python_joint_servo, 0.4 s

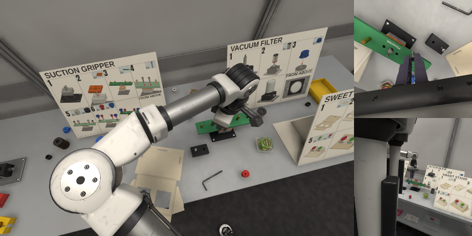R joints -20 108 85 116 71 87 -119, 565 -279 146, 0 1 -100, -38 93 1, 8. Torso joints 604. Base. Camera 445 -16 655, 41 -27 -87, -60 -80 -4
arm.servo_j([-0.341, 1.884, 1.479, 2.020, 1.244, 1.520, -2.073])
arm.gripper.move(0.008)
torso.move(0.604)
base.move(0.000, 0.000, 0.000)

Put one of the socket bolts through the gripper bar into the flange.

arm.servo_j([-0.181, 1.912, 1.489, 1.855, 1.219, 1.550, -2.622])
arm.gripper.move(0.000)
